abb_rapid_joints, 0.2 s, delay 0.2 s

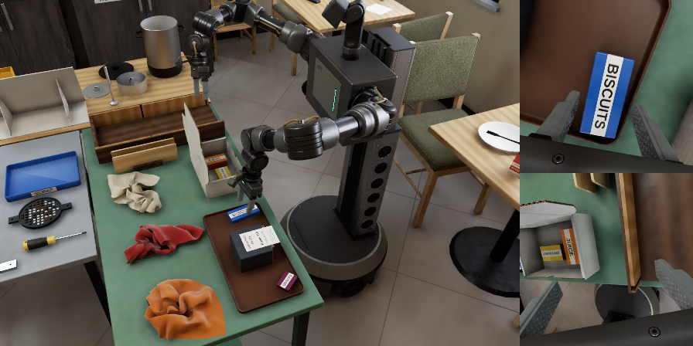R joints 115 49 -106 99 -65 25 -39, 561 -276 218, 12 41 -90, 13 -91 -40, 110. L joints 108 28 -125 111 -60 -6 0, 531 230 55, 20 3 -98, 17 -99 0, 62. Torso joints 635. Base. Camera 833 1302 1202, -24 -71 -67, -95 32 0
T_ROB_R: MoveAbsJ [114.7,48.9,-106.5,99.1,-64.7,25.4,-38.9], vmax, fine, tool0;
T_ROB_R: g_MoveTo 110.0;
T_ROB_L: MoveAbsJ [107.8,27.5,-124.9,111.5,-60.0,-6.4,0.3], vmax, fine, tool0;
T_ROB_L: g_MoveTo 62.1;
Set_torso [634.5];
Set_base [0.0,0.0,0.0];

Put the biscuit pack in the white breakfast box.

T_ROB_L: MoveAbsJ [104.9,28.3,-125.7,110.8,-58.5,-9.4,-1.3], vmax, fine, tool0;
